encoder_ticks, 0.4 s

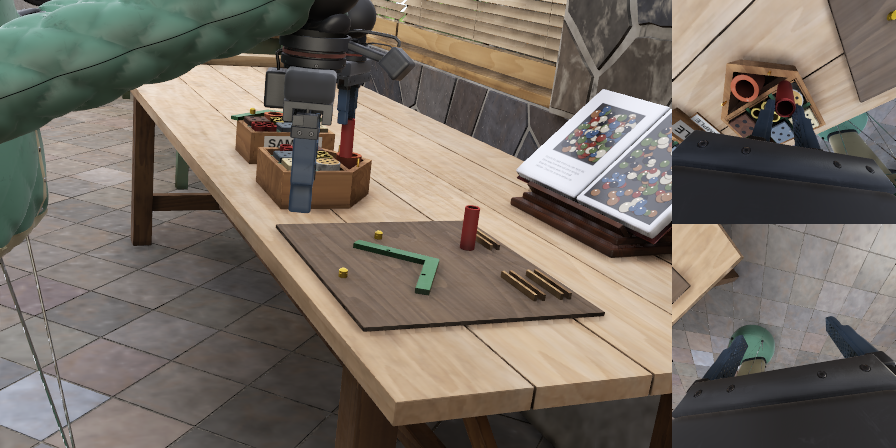R joints 102 78 -80 109 -80 110 -147, 638 -540 1076, 0 0 -100, 0 -100 0, 110. L joints 117 68 -111 112 100 -90 17, 691 423 969, 1 0 -100, -43 -90 0, 26. Torso joints 526. Camera 662 -1408 1310, 2 95 -30, 100 1 9
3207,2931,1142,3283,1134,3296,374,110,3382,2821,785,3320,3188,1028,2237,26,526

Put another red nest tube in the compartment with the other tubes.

3207,2929,1143,3282,1133,3297,374,110,3419,2954,785,3414,3173,970,2212,20,525
